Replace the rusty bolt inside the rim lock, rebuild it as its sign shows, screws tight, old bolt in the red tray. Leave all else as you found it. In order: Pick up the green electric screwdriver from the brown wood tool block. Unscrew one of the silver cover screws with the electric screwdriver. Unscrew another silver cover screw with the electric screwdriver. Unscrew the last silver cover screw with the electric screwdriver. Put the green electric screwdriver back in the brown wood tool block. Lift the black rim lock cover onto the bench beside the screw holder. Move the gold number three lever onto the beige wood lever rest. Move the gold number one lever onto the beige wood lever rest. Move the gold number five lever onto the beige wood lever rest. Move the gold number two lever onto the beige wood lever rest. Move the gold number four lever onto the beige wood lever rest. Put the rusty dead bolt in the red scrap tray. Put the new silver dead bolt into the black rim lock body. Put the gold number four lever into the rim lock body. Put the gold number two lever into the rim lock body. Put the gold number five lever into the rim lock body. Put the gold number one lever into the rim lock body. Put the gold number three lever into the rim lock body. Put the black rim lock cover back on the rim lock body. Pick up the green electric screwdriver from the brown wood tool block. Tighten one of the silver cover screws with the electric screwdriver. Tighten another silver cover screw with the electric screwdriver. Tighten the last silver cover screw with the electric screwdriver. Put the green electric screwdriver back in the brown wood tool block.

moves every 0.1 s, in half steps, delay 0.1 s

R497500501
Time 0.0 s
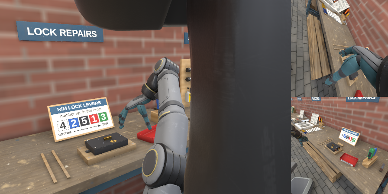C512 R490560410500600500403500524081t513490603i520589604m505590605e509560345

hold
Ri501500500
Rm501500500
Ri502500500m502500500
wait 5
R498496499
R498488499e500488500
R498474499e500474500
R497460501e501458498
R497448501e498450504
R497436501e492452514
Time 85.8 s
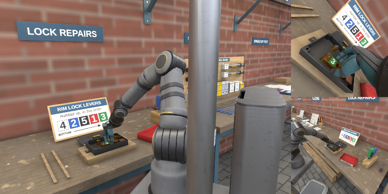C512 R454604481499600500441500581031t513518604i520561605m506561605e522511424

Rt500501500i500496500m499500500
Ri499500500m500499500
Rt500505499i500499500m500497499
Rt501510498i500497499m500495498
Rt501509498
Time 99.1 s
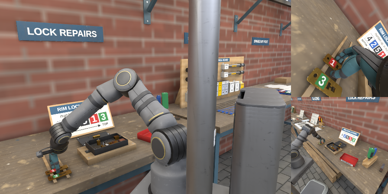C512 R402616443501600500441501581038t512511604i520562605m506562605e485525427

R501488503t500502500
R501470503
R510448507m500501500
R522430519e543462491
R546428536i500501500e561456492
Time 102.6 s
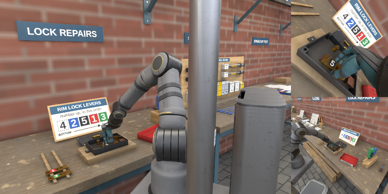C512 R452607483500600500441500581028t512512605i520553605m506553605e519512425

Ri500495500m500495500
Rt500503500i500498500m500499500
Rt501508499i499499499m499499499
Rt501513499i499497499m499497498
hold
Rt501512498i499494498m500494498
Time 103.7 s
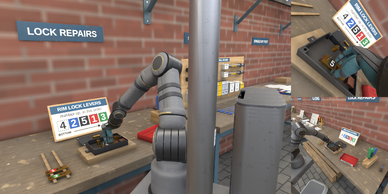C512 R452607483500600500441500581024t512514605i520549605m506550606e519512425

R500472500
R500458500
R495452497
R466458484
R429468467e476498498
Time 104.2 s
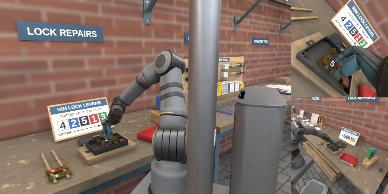C512 R452600482500600500441500581024t512514604i520549605m506550606e521510423

R398486450e451506510
R379500442e437514520
R375510437e428522525
R371514435
R373514436
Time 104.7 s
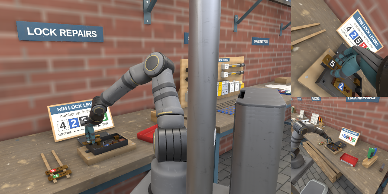C512 R431598472501600500441501581024t512514604i520549605m506550606e512512425

R373514436500500500500
R372514438
R375520437
R389536445e410562511
R409552453
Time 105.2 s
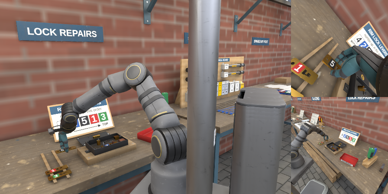C512 R404602459501600499441501581024t512514604i520549605m506550606e494520429

R443562471
R471564487
R491552495
R500540500
R502522501
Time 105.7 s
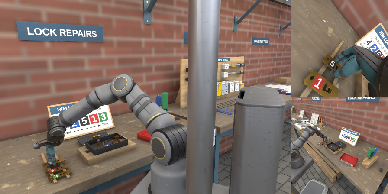C512 R394614454501600500441501581024t512514604i520549605m506550606e482530430

hold
hold
R502500501
hold
hold
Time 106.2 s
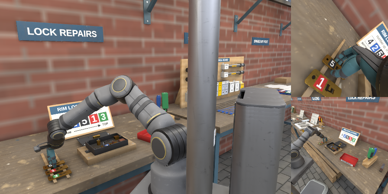C512 R394616454500600500441501581024t512514604i520549605m506550606e481531430

hold
Rt501509499i499496499m500496498
Rt500503500i500499500m500498500
Rt500499500i500501500m500501500
Rt500499500i500501500m500501500
Rt500498500i500502500m500502500
Rt500498500i500503500m500503500
Rt500495500i500507500m500507500
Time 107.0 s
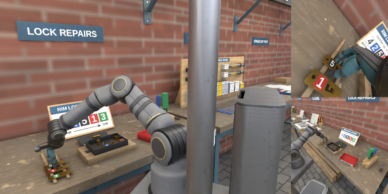C512 R395616454500600500441501581028t512511605i520552606m506552606e481531430

Rt501492500i500516500m500516500
Rt501496500
Rt501500500m500509499
R500496500t500504500
R500480500t500505500
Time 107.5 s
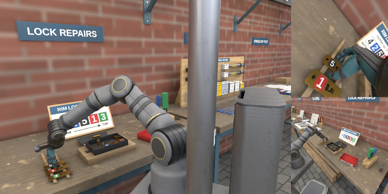C512 R395616454501600500441501581049t513506605i520568606m506568606e481531430

R504460502
R518436509
R537426520e550458500
R565432535
R588448547t500499500i500501500m499501500
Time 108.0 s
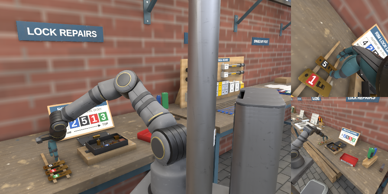C512 R398606455500600500441500581045t513510605i520568606m506568605e485527429

R605466554
R612480558
R614486559
R615488560i500501500m500501500e577464487
R615488560
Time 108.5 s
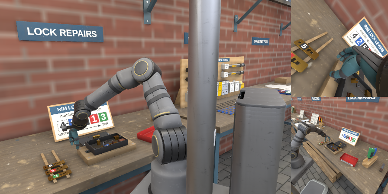C512 R419600467500600500441500581047t513509605i520569606m505569605e501516428

R614490559t500499500
R614490559
R611492560
R599502553
R583516545e543502500
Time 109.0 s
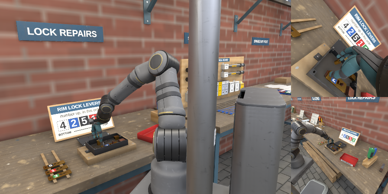C512 R443598479500600500441500581048t513509605i520570606m505570605e516510424

R553534528e519508510
R526548514e499510515
R507548504e483510516
R500540500e480508512
R500524500e487504507
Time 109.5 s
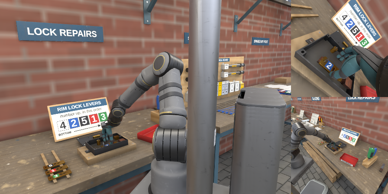C512 R452605483500600499441501581048t513509605i520570606m505570605e520512425

R500512500e494502503
Re497500501
Ri500498500m500497500
Ri500496500m500495500
Ri500495500
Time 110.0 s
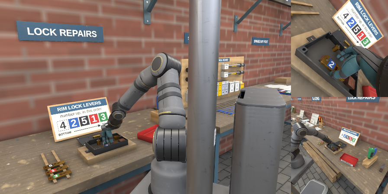C512 R452608483501600499441501581047t513509605i520569606m505568605e518512426

Ri500495500m500495500
Ri500494500m500495500
Ri500494500m500495500
Ri500494500m500495500
Ri500493500m500495500
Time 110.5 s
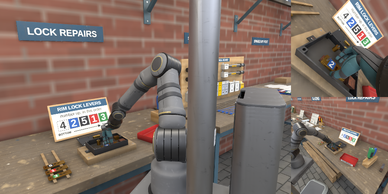C512 R452608483501600499441501581039t512509605i520560606m505560605e518512426

Ri500493500m500495500
Ri500493500m500495500
Ri500493500m500495500
Ri500493500m500495500
Ri499493499m500495500
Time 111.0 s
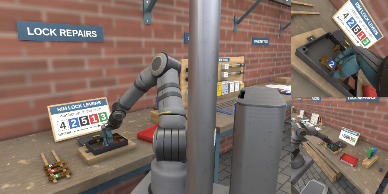C512 R452608483501600499441501581030t513509605i521549606m505553605e518512426

Ri499493499m500495500
Ri499498499m500495500
Rm500495500
Rm500495500
Rt500507499i500497499m500499499
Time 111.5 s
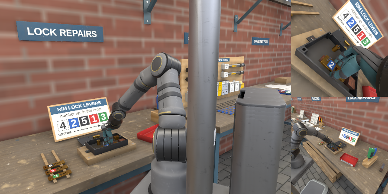C512 R452608483500600500441501581026t512508605i520546606m505546606e518512426

Rt501512499i499495499m500498498
Rt501514498i499494498m500497497
Rt501512499
hold
hold
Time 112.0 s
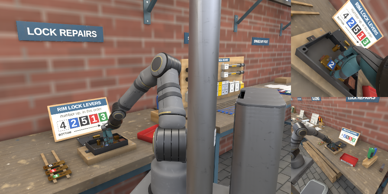C512 R452608483500600500441501581024t513510604i520546606m505546605e518512426

R499486502
R499470502500502500500
R499452502
R494444499
R466452491
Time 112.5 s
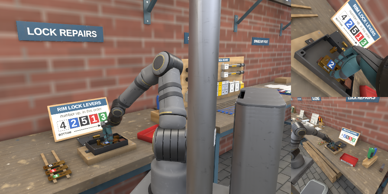C512 R452603483500600500442501581024t513510604i520546606m505546605e519511425

R435464481
R402484472e457514520
R386498468
R378508466
R378510466
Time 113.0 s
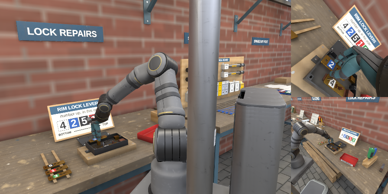C512 R436598479501600499442501581024t513510604i520546606m505546605e515512426

R377512463500498500500
R377512463
R378512464
R378512466e415558518
R378514464
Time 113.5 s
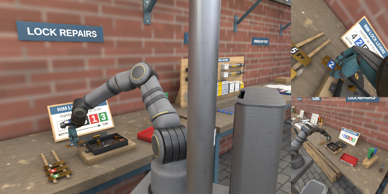C512 R411600472501600499441501581024t513510604i520546606m505546605e499520432

R382520466
R396534469
R416548475
R447560485
R474562493
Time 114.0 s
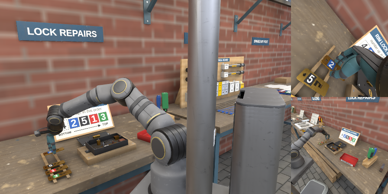C512 R389607465501600499441502581024t513510604i520546606m505546605e481534432

R494552499
R500540500
R502522501
hold
hold
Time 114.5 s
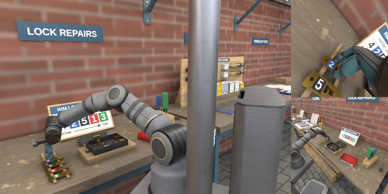C512 R387616465501600499441501581024t513510604i520546606m505546605e476540432

hold
hold
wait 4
Rt501506500i499497499m500498499
Rt501500500i500499500m500499500
Rt500499500i500501500m500501500
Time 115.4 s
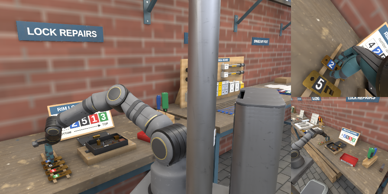C512 R387616464501600499441501581025t513509604i520546606m505547605e476540432

Rt500499500i500502500m500502500
Rt500498500i500503500m500503500
Rt500498500i500503500m500503500
Rt500494500i500512500m500513500
Rt500491500i500521500m500521500
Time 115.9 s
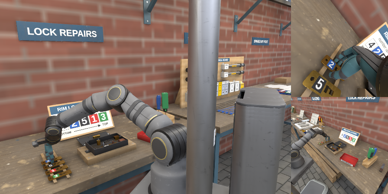C512 R387616464501600499441501581031t513506604i521550606m505550605e476540432

Ri499520500m500519500
Rt500497500i499513499m500512500
Rt500501500
Rt500502500
Rt500503500
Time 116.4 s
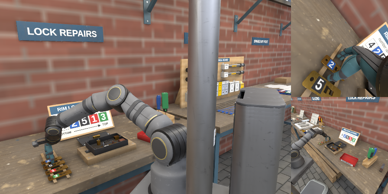C512 R387616464501600499441501581059t513500605i520572605m506572605e476540432

Rt500504500
Rt500505500
Rt500504500
R502488501t500503500
R502470501
R512448504e520476504
R529428509
R560426519
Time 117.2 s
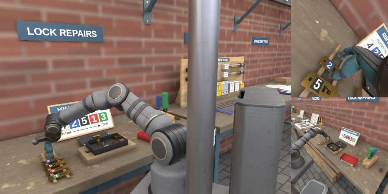C512 R387612464501600499441501581054t513506605i520572605m506572605e477538432

R591438526
R612458533500500500500
R623474537
R626484536500500500500e593440491
R628488537e590446485
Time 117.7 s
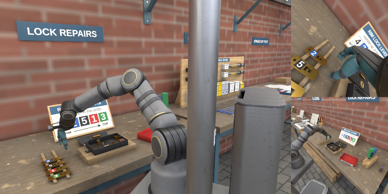C512 R404601470500600500441500581054t513506605i520572605m506572605e493524432

R628490537500500500500e587452478
R627490539e581456471
R627490539502500501500e577460466
R627490539e574466465
R620496535e564474469
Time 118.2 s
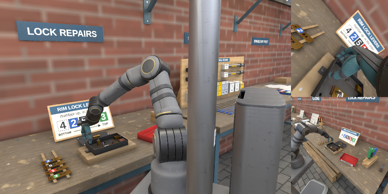C512 R431598477499600500441499581054t513506605i520572605m506572605e510514428

R605508529e551484477
R576526523e528494490
R544546515e502502505
R517554507e482508513
R504552502e474510515
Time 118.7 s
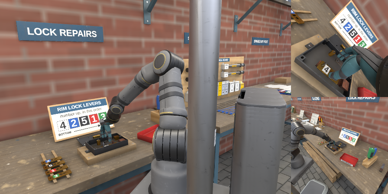C512 R451601483499600501441498581054t513506605i520572605m506572605e520510423

R500538500e478508511
Re487504507
hold
hold
R498502499t500499500i500495500m500495500
